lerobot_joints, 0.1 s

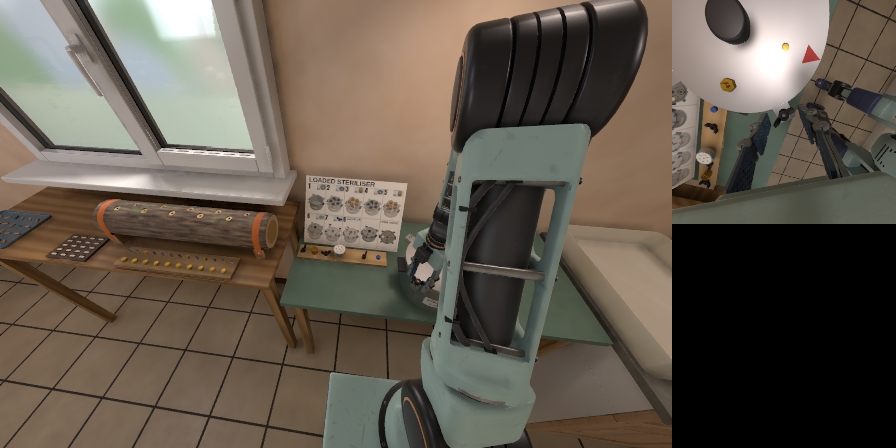R joints -12 25 -27 128 22 31 25, 394 -75 184, 0 0 -100, -84 -54 0, 51. Torso joints 439. Base. Camera 0 144 797, 70 7 -71, 11 -99 0
{"j1.pos": -12.2, "j2.pos": 25.2, "j3.pos": -27.2, "j4.pos": 128.1, "j5.pos": 22.4, "j6.pos": 31.0, "j7.pos": 25.5, "grip.pos": 37, "t1.pos": 438.9, "forward.pos": 0.0, "left.pos": 0.0, "turn_left.pos": 0.0}

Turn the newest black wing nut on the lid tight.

{"j1.pos": -5.9, "j2.pos": 24.0, "j3.pos": -20.1, "j4.pos": 128.1, "j5.pos": 16.6, "j6.pos": 30.1, "j7.pos": 3.5, "grip.pos": 37, "t1.pos": 438.9, "forward.pos": 0.0, "left.pos": -0.2, "turn_left.pos": 0.0}
